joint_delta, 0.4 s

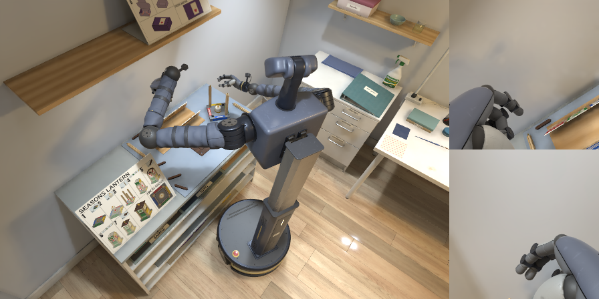R joints 47 28 -69 65 70 9 70, 711 -58 239, 33 93 -18, 94 -33 0, 38, tips 15 20 124, 23 73 126, 7 73 125, -10 40 66, -21 39 60. L joints 68 62 -54 109 51 -92 62, 561 349 405, 0 0 -100, -91 -42 0, 54, tips 15 1 124, 15 -94 125, 6 -43 75, -10 -40 66, -21 -39 60. Torso joints 877. Base. Camera -554 613 1415, 52 -31 -79, -46 -89 4

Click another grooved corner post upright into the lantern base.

R317399871580286265383501t500500500i500500500m500500500r500500500l500500500 L500500500500500500500499t500500500i500500500m500500499r500500500l500500500 B500500500
